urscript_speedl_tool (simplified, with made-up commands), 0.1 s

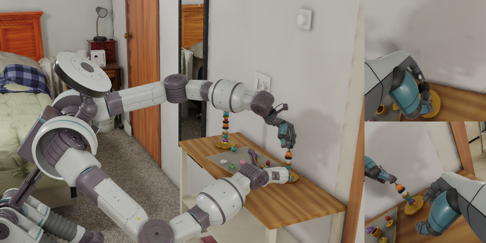R 392 888 1773, 5 50 86, 100 1 -6, 59, tips 22 19 153, 30 98 155, 6 98 154. L 482 811 1895, 25 91 -32, -57 -13 -81, 13, tips 24 -34 133, 26 -80 135, 9 -54 84. Base. Camera 1787, 0 34 94, 100 0 0

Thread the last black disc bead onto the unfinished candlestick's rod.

right: speedl(in_tool([0.000, 0.000, 0.000, 0.00, 0.00, 0.00]), a=5)
right: rq_move(129)
right: set_thumb([0.000, 0.000, 0.000])
right: set_index([0.000, 0.000, 0.000])
right: set_middle([0.000, 0.000, 0.000])
left: speedl(in_tool([-0.017, -0.002, 0.038, 0.00, 0.00, 0.00]), a=5)
left: rq_move(231)
left: set_thumb([0.000, 0.000, 0.000])
left: set_index([0.000, 0.000, 0.000])
left: set_middle([0.000, 0.000, 0.011])
set_base([0.000, 0.000, 0.00])
